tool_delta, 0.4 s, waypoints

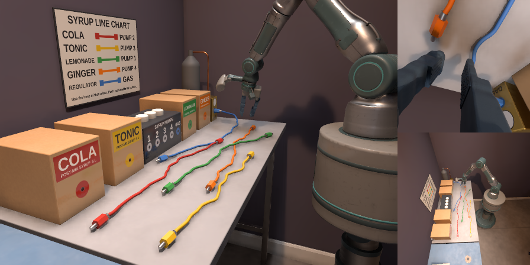R 217 306 1389, -8 94 33, -98 -14 15, 31. Base. Camera 382, 0 28 96, 100 0 0

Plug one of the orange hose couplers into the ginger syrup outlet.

R530467503509495533500 B500500500
